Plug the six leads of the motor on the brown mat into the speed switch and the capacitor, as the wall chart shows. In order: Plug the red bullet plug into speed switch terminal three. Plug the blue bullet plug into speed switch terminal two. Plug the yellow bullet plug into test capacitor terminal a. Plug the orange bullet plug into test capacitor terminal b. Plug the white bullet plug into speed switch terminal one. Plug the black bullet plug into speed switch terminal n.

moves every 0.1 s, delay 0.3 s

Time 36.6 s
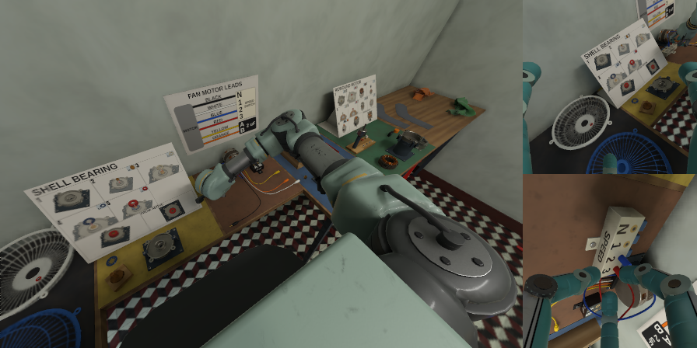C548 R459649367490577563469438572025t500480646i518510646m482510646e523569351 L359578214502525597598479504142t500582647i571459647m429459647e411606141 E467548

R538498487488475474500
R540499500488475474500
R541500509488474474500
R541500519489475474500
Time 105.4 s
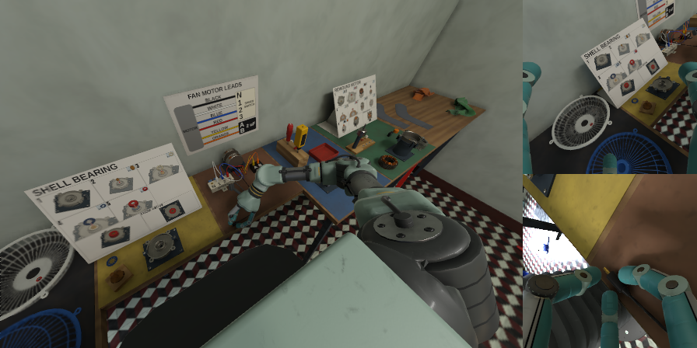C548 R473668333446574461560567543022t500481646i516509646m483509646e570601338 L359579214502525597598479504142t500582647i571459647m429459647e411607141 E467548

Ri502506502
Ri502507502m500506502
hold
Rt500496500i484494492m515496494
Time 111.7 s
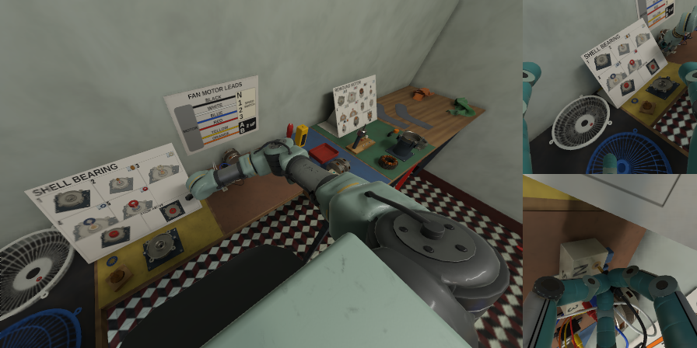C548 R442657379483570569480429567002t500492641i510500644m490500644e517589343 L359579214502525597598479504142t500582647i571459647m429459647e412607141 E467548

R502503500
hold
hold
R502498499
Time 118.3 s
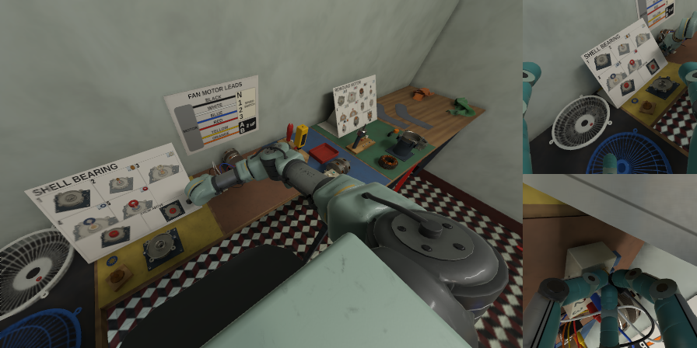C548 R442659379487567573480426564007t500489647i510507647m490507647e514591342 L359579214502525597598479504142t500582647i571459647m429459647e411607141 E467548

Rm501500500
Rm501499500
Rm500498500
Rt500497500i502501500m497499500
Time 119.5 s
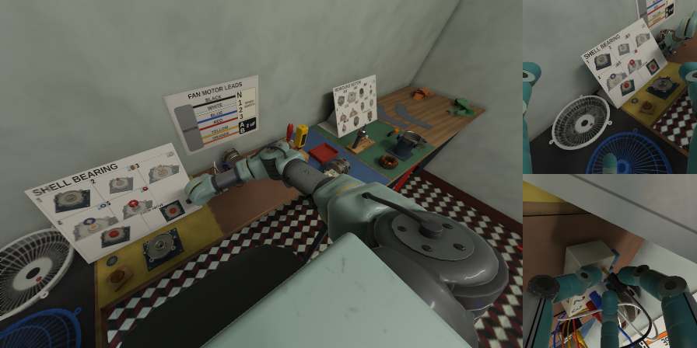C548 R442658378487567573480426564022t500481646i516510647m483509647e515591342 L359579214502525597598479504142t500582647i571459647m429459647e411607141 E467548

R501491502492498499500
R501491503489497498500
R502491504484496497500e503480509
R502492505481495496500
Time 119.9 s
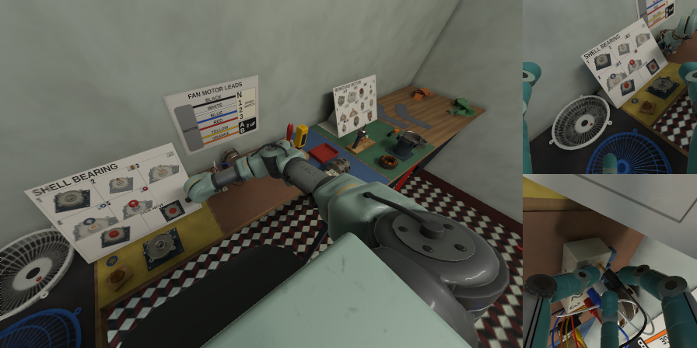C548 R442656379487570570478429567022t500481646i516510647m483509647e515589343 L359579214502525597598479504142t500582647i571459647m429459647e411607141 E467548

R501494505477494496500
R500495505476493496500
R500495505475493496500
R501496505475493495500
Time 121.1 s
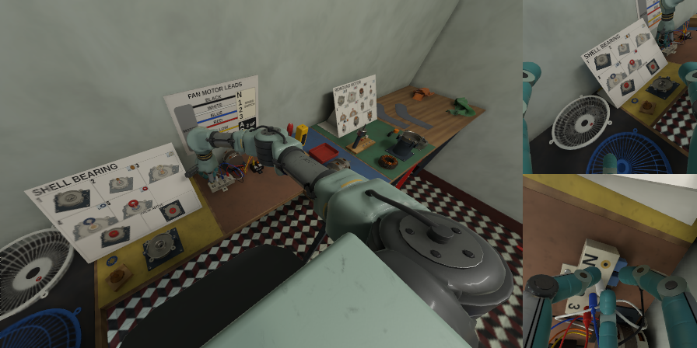C548 R442653381491599508458489590021t500481646i516510647m484507646e507579343 L359579214502525597598479504142t500582647i571459647m429459647e411607141 E467548

hold
Rm499506502
hold
Rm499506502
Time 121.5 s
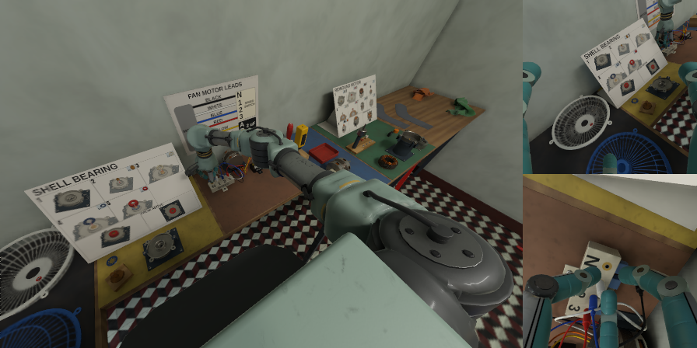C548 R442653381492600505457492590021t500481646i516510647m484508646e506579342 L359578214502525597598479504142t500582647i571459647m429459647e411607141 E467548

hold
hold
Rm498506501
hold
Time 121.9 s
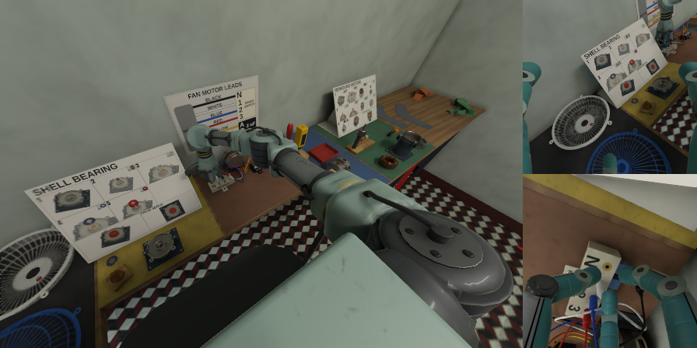C548 R442653381492600505457492590022t500481646i516510647m484509647e506579342 L359579214502525597598479504142t500582647i571459647m429459647e411607141 E467548

hold
R502496500
R502491499m499505502
R501483500501500500500m499505502
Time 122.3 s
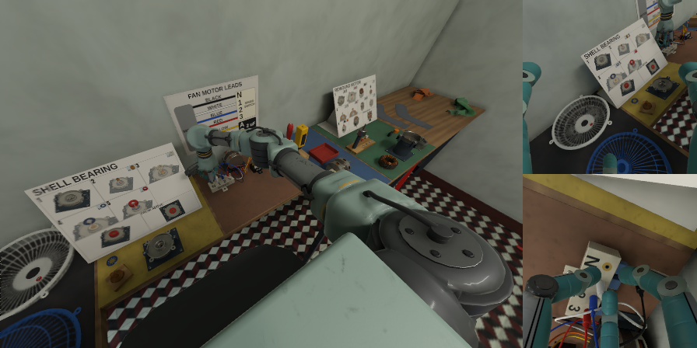C548 R442653381492600505457492590022t500481646i516510647m483509646e506579342 L359578214502525597598479504142t500582647i571459647m429459647e411607141 E467548

R501477500
R500472501502500501500m499501500
R500469502503500502500m500497499
R500470506504500502500m501496498
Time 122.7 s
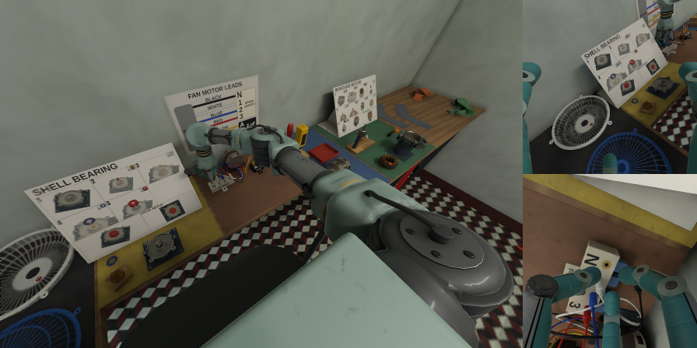C548 R442650381492599506457491590024t500481646i516510647m483514648e507577343 L359578214502525597598479504142t500582647i571459647m429459647e411607140 E467548

R500474510505500502500m501496499
R499482512504500502500
R499488512504500503500
R500493509
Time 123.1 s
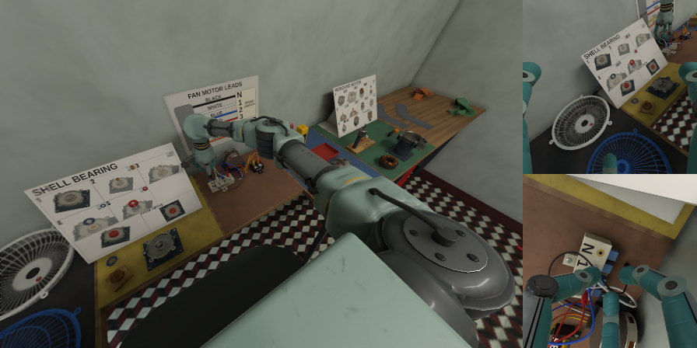C548 R441641383490599509457487589023t500481646i516510647m483511647e510573346 L359578214502525597598479504142t500582647i571459647m429459647e411607140 E467548

R501496505
hold
hold
hold
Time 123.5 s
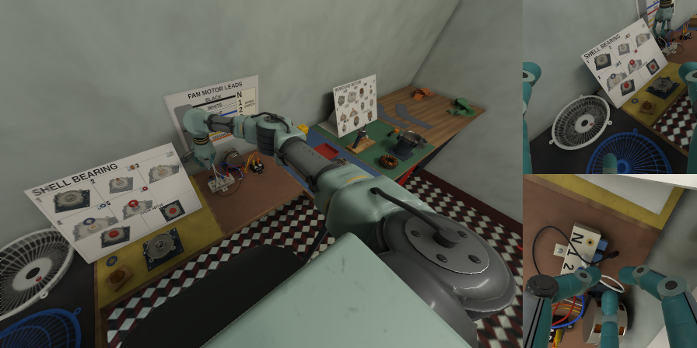C548 R440638386487598513457483589022t500481646i516510647m483510647e510571346 L359579214502525597598479504142t500582647i571459647m429459647e412607140 E467548

hold
hold
R502499499
hold
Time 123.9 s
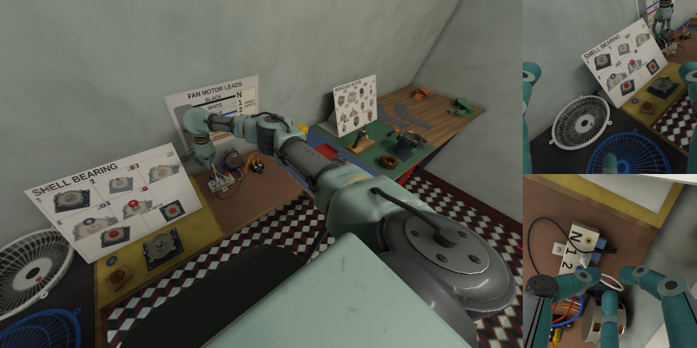C548 R440638386487598513457483589022t500481646i516510647m483510647e510571346 L359578214502525597598479504142t500582647i571459647m429459647e411607140 E467548

hold
hold
Rt500497500i502501499m498501500
Rt500483501
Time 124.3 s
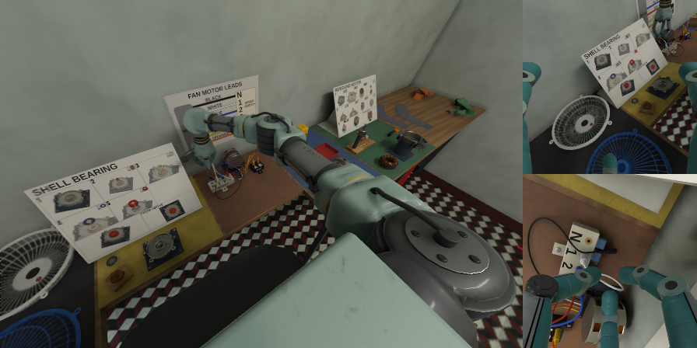C548 R440638386487598513457483589022t500481646i516510647m483510647e510571346 L359578214502525597598479504142t500582647i571459647m429459647e411607140 E467548

Rt500481502
Rt500480501i501500500
Rt500480499
hold
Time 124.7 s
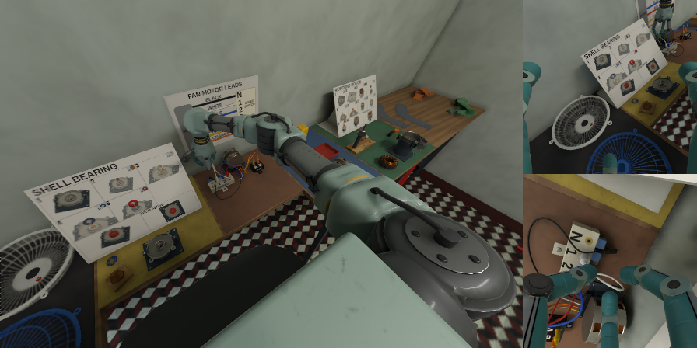C548 R440638386487598513457483589033t500468647i518511646m482510647e510571346 L359578214502525597598479504142t500582647i571459647m429459647e411607140 E467548

hold
hold
Rt500499500
hold
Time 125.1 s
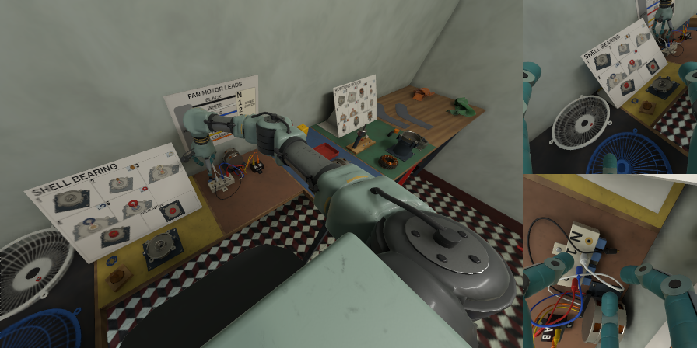C548 R440638386487598513457483589046t500449647i518511646m482511647e510571346 L359578214502525597598479504142t500582647i571459647m429459647e411607140 E467548

hold
R505498493502494499500
R509497488504487498500
R512497483506478496500e518497508
R512497482507471495500e518497507
R511498482508466494500
R511499482508462493500
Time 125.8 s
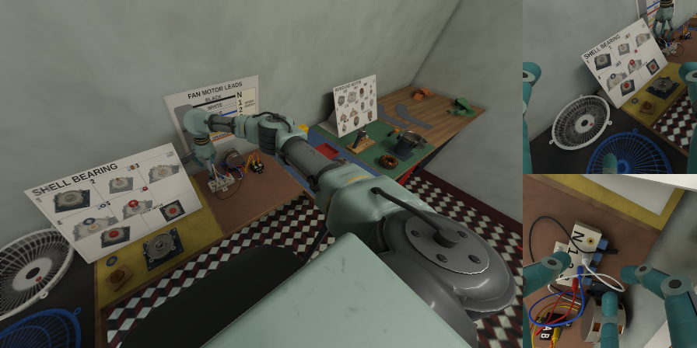C548 R442638384488598514451481585047t500448647i518510646m482511647e514571347 L359579214502525597598479504142t500582647i571459647m429459647e412607140 E467548

R510500483509461492500
R510501485509460492500
R508501486509460492500
R508502487509460493500
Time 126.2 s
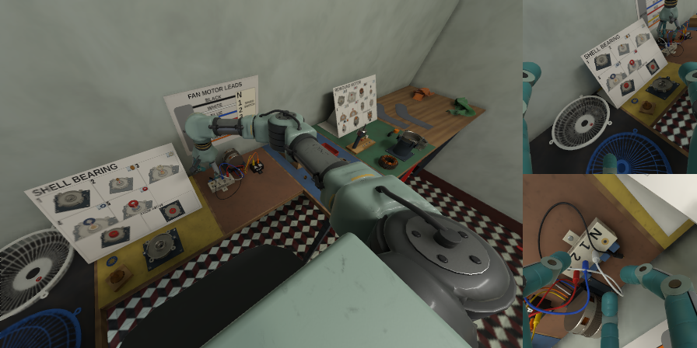C548 R444638379488598519422479559047t500448647i518510646m482511647e520571349 L359579214502525597598479504142t500582647i571459647m429459647e411607140 E467548

R507502488509460493500
R507502488509460493500
R507502489510460492500
R507502490510460492500
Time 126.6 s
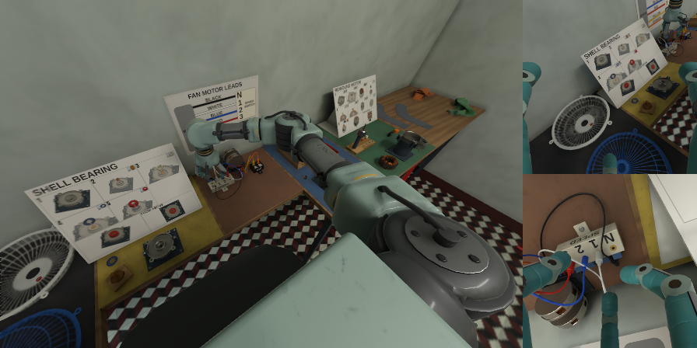C548 R447638375487596523403483518047t500448647i518510646m482511647e524572350 L359579214502525597598479504142t500582647i571459647m429459647e411607140 E467548

R506503490511460491500
R506504491511461490500
R505505490513462488500
R504505491514463487500
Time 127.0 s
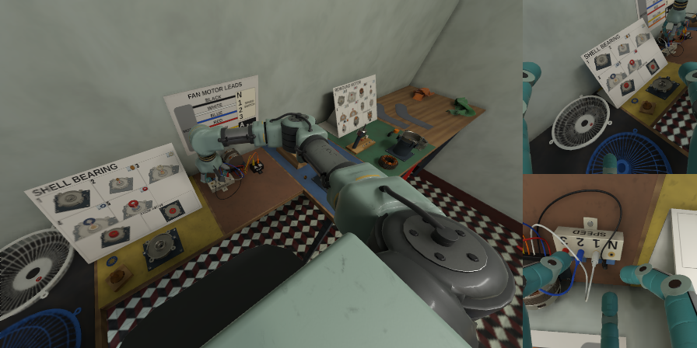C548 R448639372484595527404492472047t500448647i518510646m482511647e528574351 L359579214502525597598479504142t500582647i571459647m429459647e411607140 E467548

R504505491516463487500
R504506492516464486500
R504507492516464486500
R504508493516464486500
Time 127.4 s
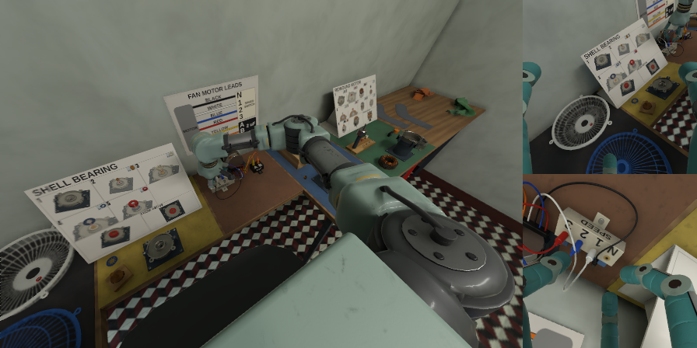C548 R450641369483593534424510436047t500448647i518510646m482511647e529575351 L359579214502525597598479504142t500582647i571459647m429459647e411607140 E467548

R504509494516464486500e501501500
R504511495516464486500
R503513496516464486500
R502515497516464486500
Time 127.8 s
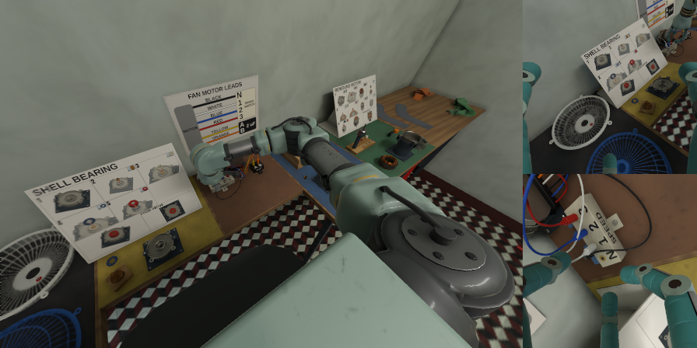C548 R450644367482588543458533415047t500448647i518510646m482511647e530576351 L359579214502525597598479504142t500582647i571459647m429459647e411607140 E467548

R501520498516464487500
R500524501516465487500
R499529504514469489500
R497532508512474490500
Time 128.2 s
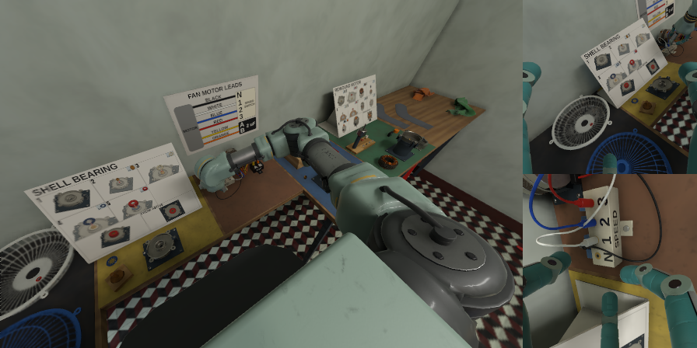C548 R451648366477583550500552414047t500448647i518510646m482511647e530577351 L359579214502525597598479504142t500582647i571459647m429459647e411607141 E467548

R496532509508482493500
R495529510505489496500
R496525507
R498519505501498500500
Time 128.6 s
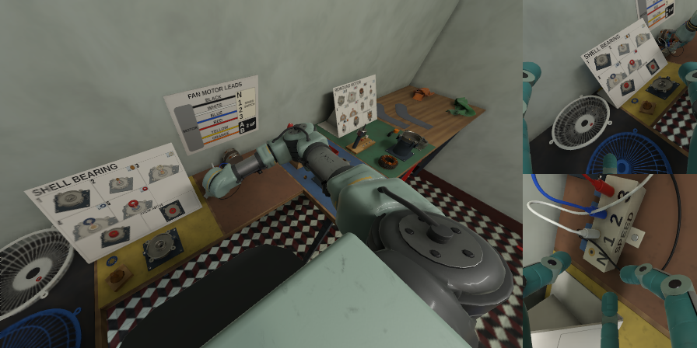C548 R449657368469579553534562429047t500448647i518510646m482511647e530582349 L359579214502525597598479504142t500582647i571459647m429459647e411607141 E467548

R500514502
R501508501
R501504500
hold
